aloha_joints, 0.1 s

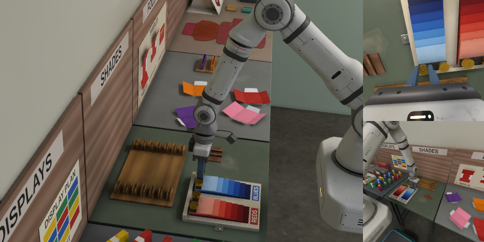R joints 5 45 116 0 19 -3, 522 -43 50, 0 0 -100, 5 100 0, 24. Torso joints 603. Base. Camera 413 1366 1067, 11 -85 -51, -99 -16 5
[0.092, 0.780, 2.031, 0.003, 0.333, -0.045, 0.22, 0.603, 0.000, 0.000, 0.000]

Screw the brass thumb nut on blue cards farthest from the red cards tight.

[0.093, 0.780, 2.031, -0.001, 0.329, 0.446, 0.00, 0.603, 0.000, 0.000, 0.000]
